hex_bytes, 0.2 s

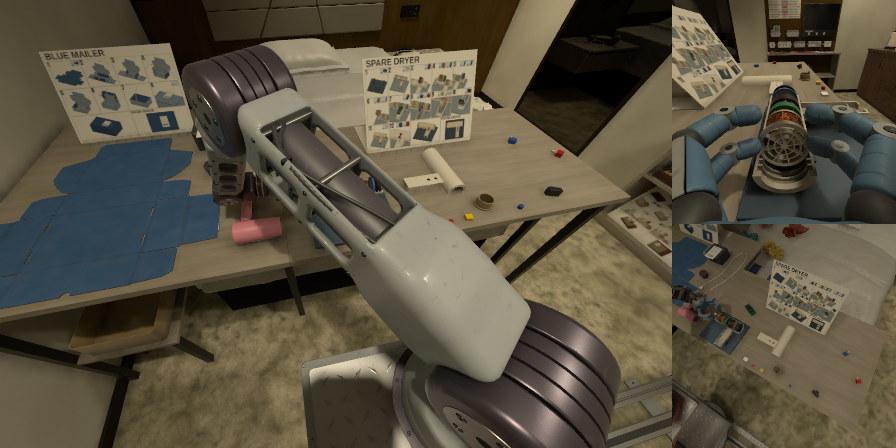R -35 469 528, 98 9 20, 20 -1 -98, 38, tips 19 -27 130, 18 27 131, -18 31 132, -18 -31 132. Base. Camera 559, 0 78 63, 100 0 0

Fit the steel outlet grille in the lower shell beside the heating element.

7D28047F4800800800B38800800800800800800800800800800800800800800800
